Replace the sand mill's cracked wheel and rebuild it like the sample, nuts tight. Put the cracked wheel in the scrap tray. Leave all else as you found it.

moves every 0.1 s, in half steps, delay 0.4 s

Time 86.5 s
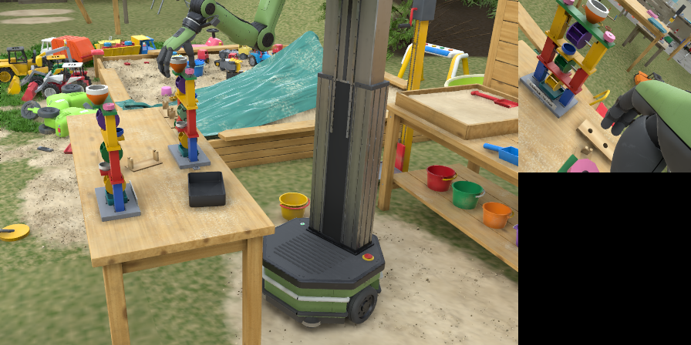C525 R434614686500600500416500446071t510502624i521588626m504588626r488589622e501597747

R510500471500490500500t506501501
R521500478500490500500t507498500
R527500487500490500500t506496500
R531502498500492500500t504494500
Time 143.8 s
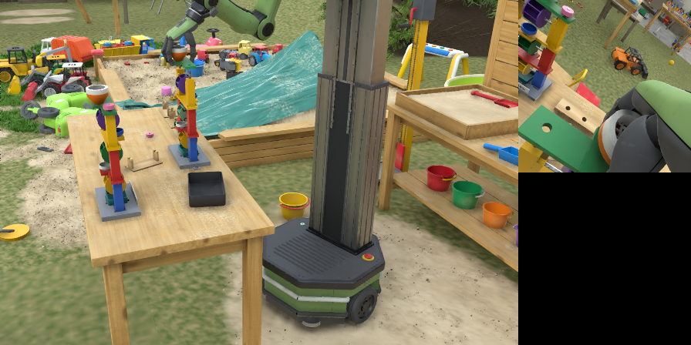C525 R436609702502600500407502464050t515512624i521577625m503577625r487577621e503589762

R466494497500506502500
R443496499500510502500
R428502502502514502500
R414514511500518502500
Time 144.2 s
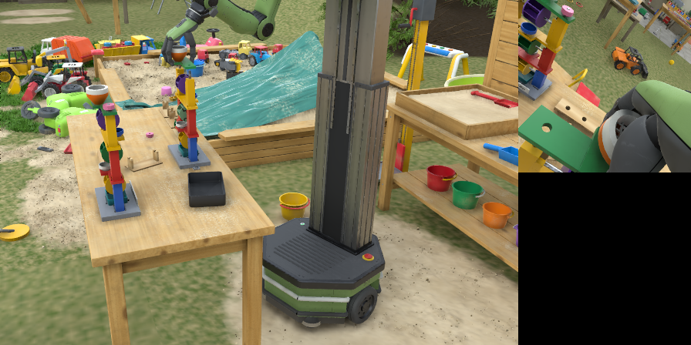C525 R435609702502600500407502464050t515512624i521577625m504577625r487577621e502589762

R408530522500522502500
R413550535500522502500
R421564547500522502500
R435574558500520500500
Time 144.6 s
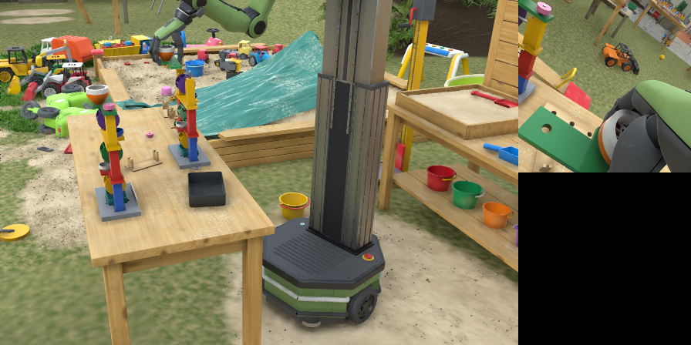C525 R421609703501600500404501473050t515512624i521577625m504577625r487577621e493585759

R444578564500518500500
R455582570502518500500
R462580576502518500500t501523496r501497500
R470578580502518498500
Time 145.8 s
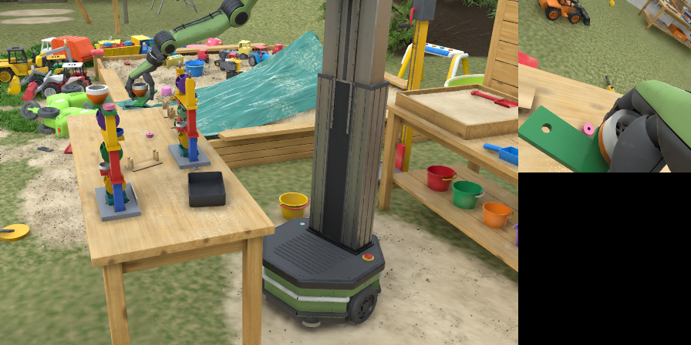C525 R393654743503600501401503514050t515512624i521577625m504577625r488577622e480577767

hold
hold
hold
hold
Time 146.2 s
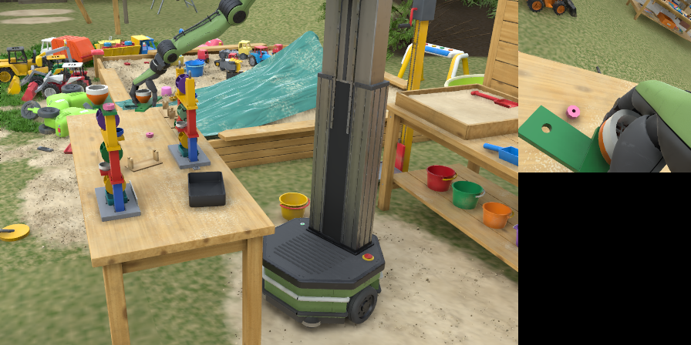C525 R394661752502600499402502520050t515512624i521577625m504577625r488577622e479576768

R502506500e500508500
R502520500t502523497r500496499e500522500
R500536500e498534498
R498548498e493540493
R498552498e494542491
R500550498e497544495
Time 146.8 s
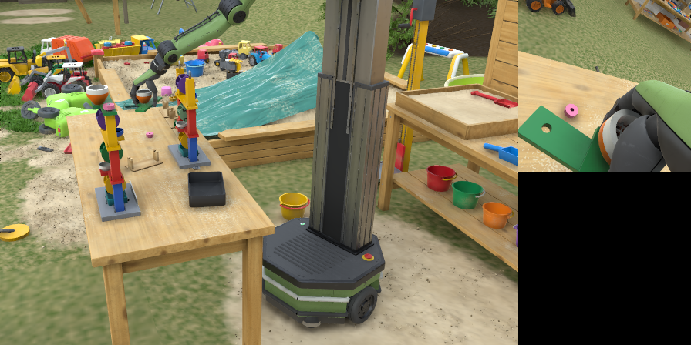C525 R394662753502600499402502520050t515512624i521577625m504577625r488577622e479578768

R500546498e498544498
R502542498e500544500
R500540500e500542502
R500540500e500542502
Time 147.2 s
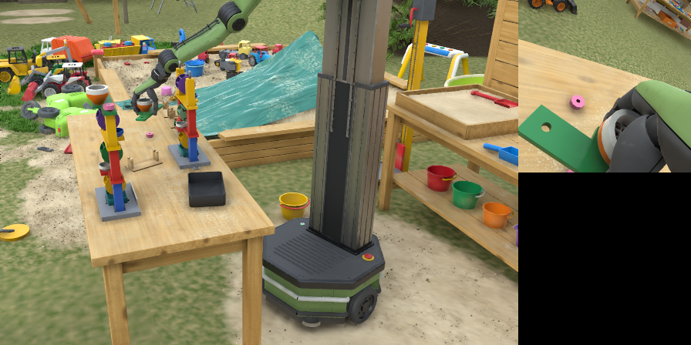C525 R394672753502600499402503520050t516511624i521577625m504577625r488576621e478587766

R500542500e500542500
R500542498e500542500
R500538500e503546505
R500528498t499523497r500497500e508546512
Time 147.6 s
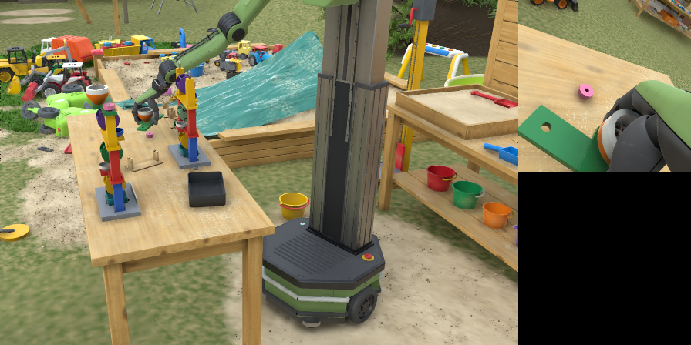C525 R394682753502600499402503520050t516511624i521577625m504577625r488576621e478596766

Re506528509
R500502500
hold
hold
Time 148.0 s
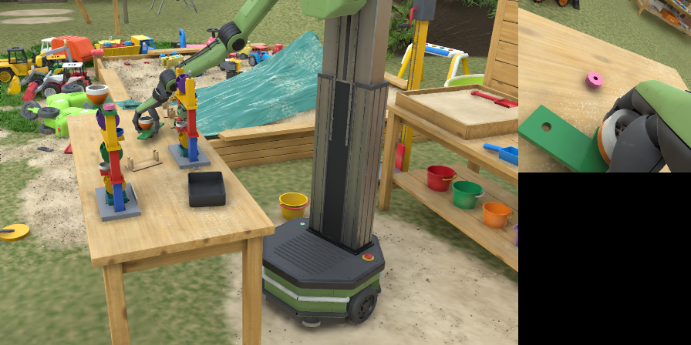C525 R394690752502600499402502520050t516511624i521577625m504577625r488576621e478605767

hold
Rt500513499i500493499m500496499r500498500
Rt500501500i500499500m500499500r500499500
Rt500499500i500501500m500501500r500501500
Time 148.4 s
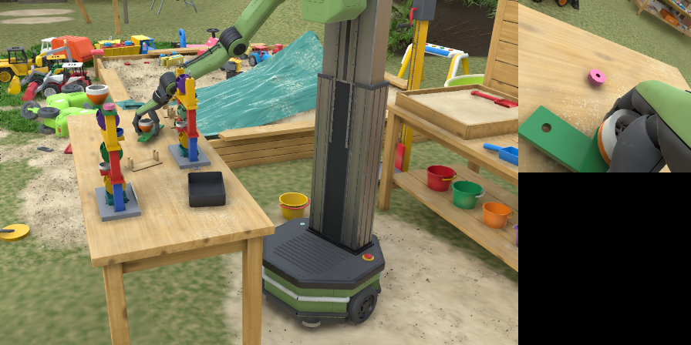C525 R394691752502600499402502520050t515511624i521577625m504577625r487577622e479606768

Rt500498500i500503500m500503500r500503500
Rt500497500i500504500m500504500r500505500
Rt500494500i500508500m500508500r500510500
Rt500487500i500515500m500515500r500517500
Rt500488500i500516500m500517500r500517500
Ri500511500
hold
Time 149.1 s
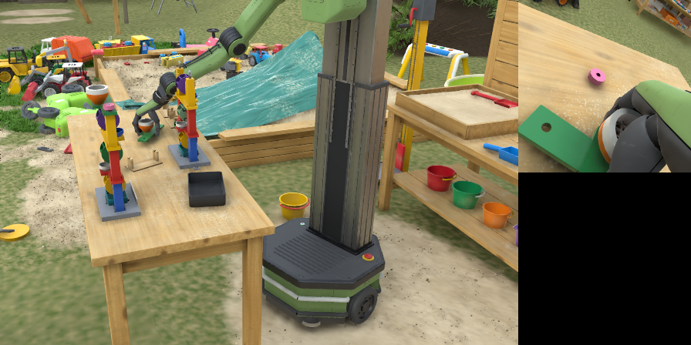C525 R394691752502600499402502520058t515507625i521581625m504581625r487581622e479606768

hold
hold
hold
hold
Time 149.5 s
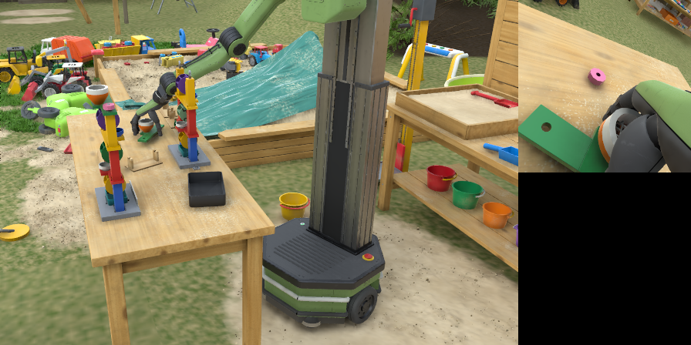C525 R394691752502600499402502520089t515494625i521598625m504598625r487599622e479606768

R500496500
R500486500e500488500
R502470500e500470500
R502452500e502456502
R502442500e505456507
R500442502e504454509
R500448500e502454502
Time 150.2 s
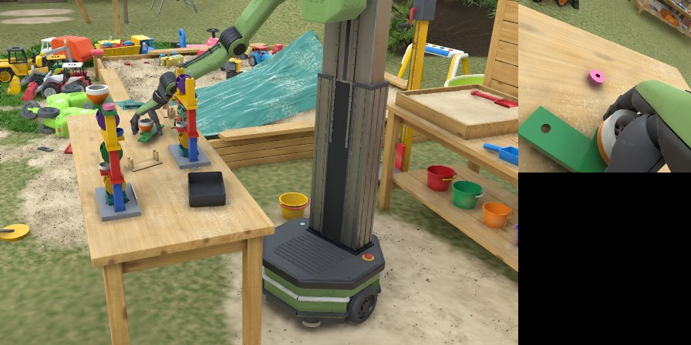C525 R394689752502600499402502520089t515494625i521599625m504599625r487599622e479603768

R500454500e500454500
R500460500e497452495
R500472500e492458488
hold
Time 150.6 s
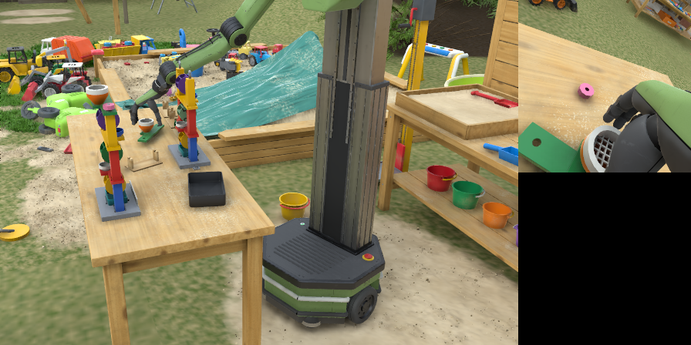C525 R394677752502600499402502520089t515494625i521599625m504599625r487599622e480593769

hold
hold
hold
hold
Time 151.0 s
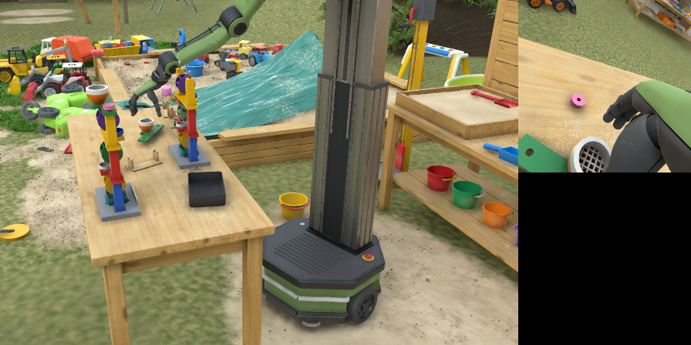C525 R394670752502600499402502520089t515494625i521599625m504599625r487599622e479585768

R500488488502498498500t500505500i500495500m500495500r500496500
R499476473502496498500
R497460454504492499500i500496500m500495500r500496500
R499448445505488497500t500502500m500499500r500497500
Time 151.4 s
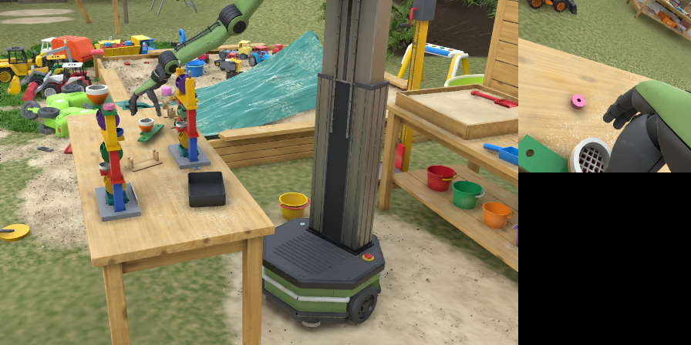C525 R394671752502600499402502520089t515494625i521599625m504599625r487599622e479586768

R499436433504486499500t500509501i500495500m500497500
R503430427502484500500t500503500i500498500m500499500r500499500
R506424422502482502500t499499500i500501500
R510422422499482504500m500501500
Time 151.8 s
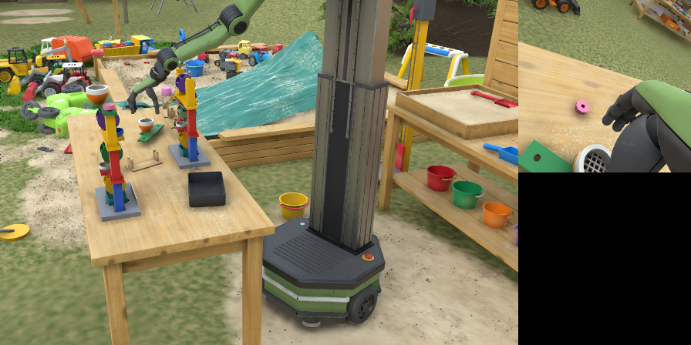C525 R393665746503600501401503516079t516499625i521594626m504594625r487595622e480586767

R516418424499482506500
R521416427498480508500
R526412432498480508500
R533412439498480508500
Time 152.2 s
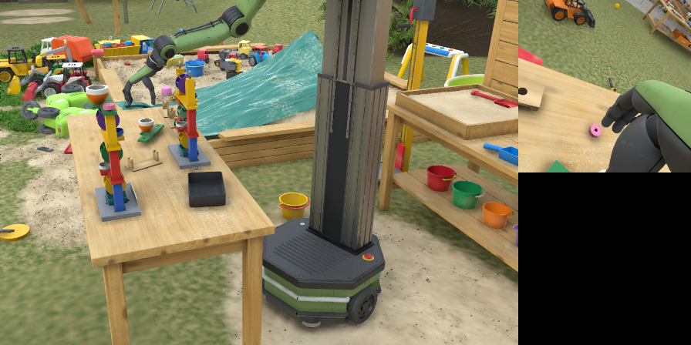C525 R394650732502600503400502504075t515502625i521592626m504592625r487594622e481588766

R543412448501482506500
R556418456502482502500
R571434461504482499500
R584456466503482495500
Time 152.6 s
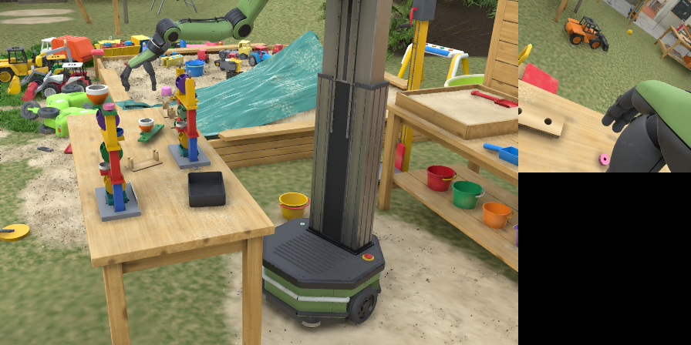C525 R398632717496600502401497490077t515500625i521593626m504593625r487594622e484589764

R590478471504484491500
R590492478502486488500
R586500481501490486500
R581506482501490486500
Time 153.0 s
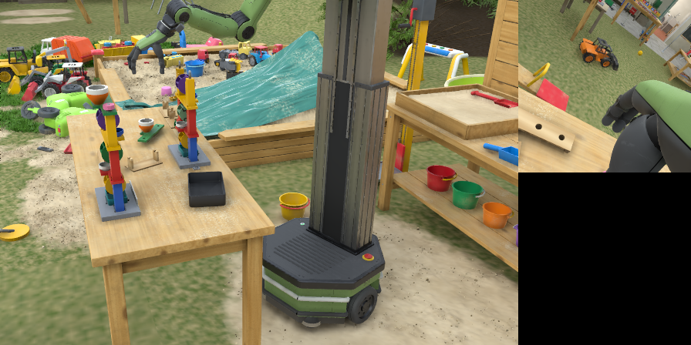C525 R411616709494600503403495477077t515500625i521593626m504593625r487594622e488592763

R566508485500492488500
R549506488500494490500
R528504493
hold
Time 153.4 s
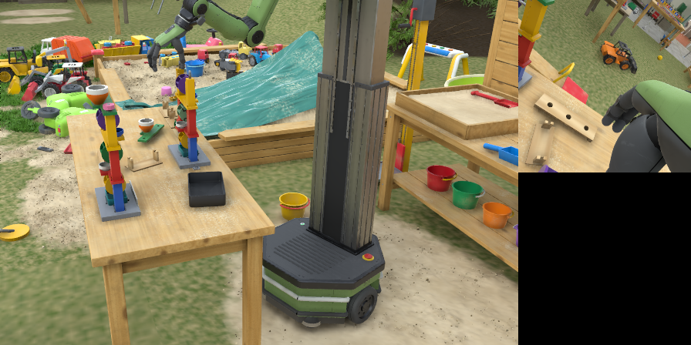C525 R429614705502600504405503468077t515500625i521593626m504593625r487594622e497596760

hold
hold
R500514498
R500530498498500498500
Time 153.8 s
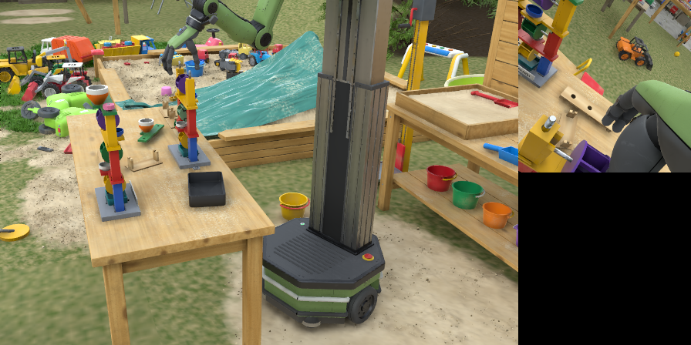C525 R438615703507600504407508464077t515500625i521593626m504593625r487594622e501598759

R500544500
R500550500
R500546500498500500500
R500534500
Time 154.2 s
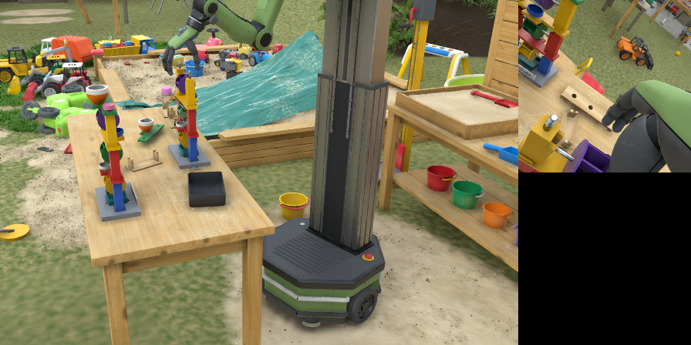C525 R438617703508600504407509464077t515500625i521593626m504593625r487594622e502598760

R502520500
hold
R500500500
hold
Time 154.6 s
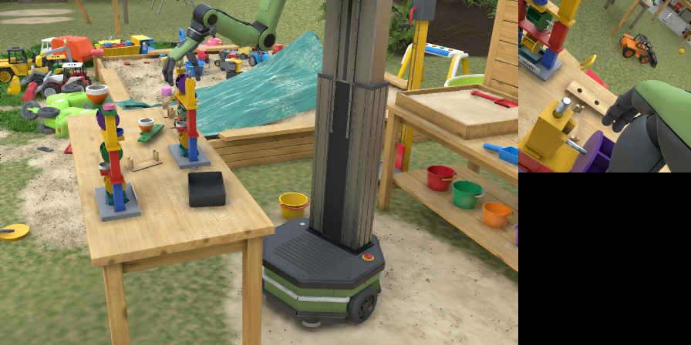C525 R438627703509600503407509464077t515500625i521593626m504593625r487594622e505599761

Rt500502500i500497500m500496500r500497500
Rt500510500i500489500m500488500r500489500
Ri500489500m500488500r500489500
Rt500509500i500489500m500488500r500489500
Rt500508500i500489500m500488500r500488500
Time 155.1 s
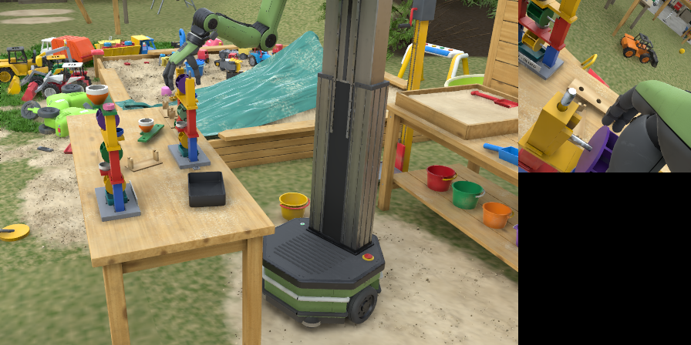C525 R438628703509600503407509464076t515501625i521592626m504592625r487593622e505599762

Rt500508500i500488500m500488500r500488500
Rt500499500m500496500r500495500
Rt500505499i500499499m500502499r500498499
Rt501513498i500497498m500502499r500497499
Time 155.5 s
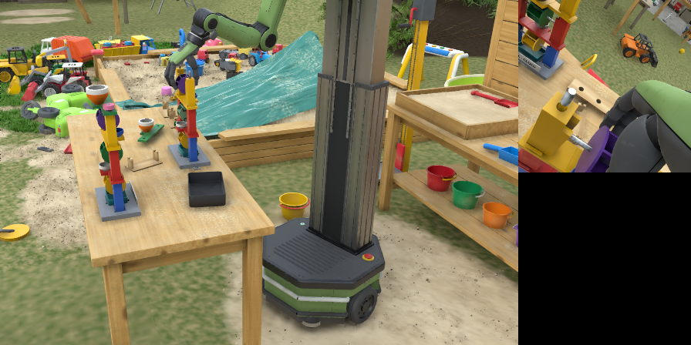C525 R438628703509600503407509464050t515512625i521578626m504576625r487578622e505599762

Rt501519497i500495498m500499499
Rt500515498i500493499r500497499
Rt500516498i500489499m500495500
Rt500515498i500489499m500495500r500496499
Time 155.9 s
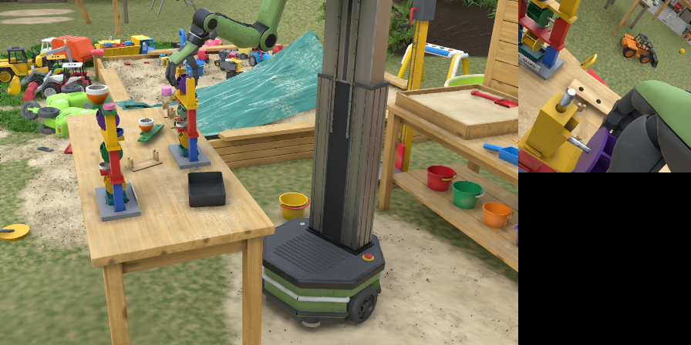C525 R438628703509600503407509464046t516513624i521575625m504573624r487576622e505599762

Rt500516498m500495500
Rt500517497i500490498
R500498500
R500486500
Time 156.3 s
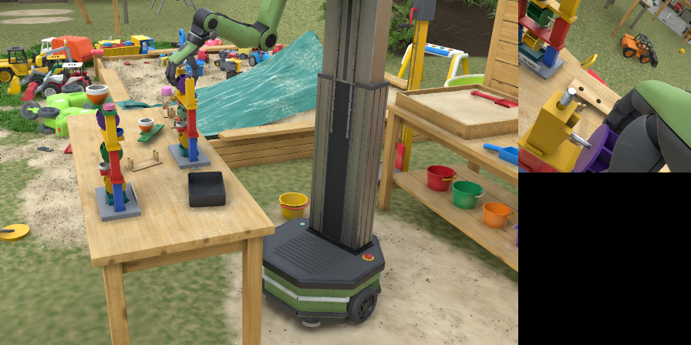C525 R438628703509600503407509464038t516517624i521571625m504570625r487578622e505599762

R500470500
R500456498502500500500
R500450498
R500446498502500500500
